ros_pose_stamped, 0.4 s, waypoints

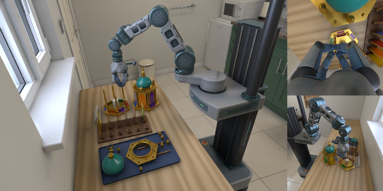R 544 -265 159, 0 0 -100, 85 52 0, 3, tips 0 -11 156, 12 0 156, 0 11 156, -11 0 156. Base. Camera 665 800 730, -20 -82 -54, -96 28 -7
pose: {position: {x: 0.5440, y: -0.2648, z: 0.1594}, orientation: {x: -0.489, y: -0.873, z: -0.001, w: 0.002}}
gripper: {position: 0.0034}
thumb: {thumb_x: 0.0000, thumb_y: -0.0110, thumb_z: 0.1561}
index: {index_x: 0.0116, index_y: 0.0000, index_z: 0.1563}
middle: {middle_x: 0.0000, middle_y: 0.0114, middle_z: 0.1565}
ring: {ring_x: -0.0108, ring_y: 0.0000, ring_z: 0.1565}
base: {forward: 0.0000, left: 0.0000, turn_left: 0.000}

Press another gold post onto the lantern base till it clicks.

pose: {position: {x: 0.5441, y: -0.2651, z: 0.1550}, orientation: {x: -0.488, y: -0.873, z: -0.001, w: 0.001}}
gripper: {position: 0.0000}
thumb: {thumb_x: 0.0000, thumb_y: 0.0105, thumb_z: 0.1420}
index: {index_x: -0.0209, index_y: 0.0000, index_z: 0.1308}
middle: {middle_x: 0.0000, middle_y: -0.0216, middle_z: 0.1308}
ring: {ring_x: 0.0217, ring_y: 0.0000, ring_z: 0.1304}
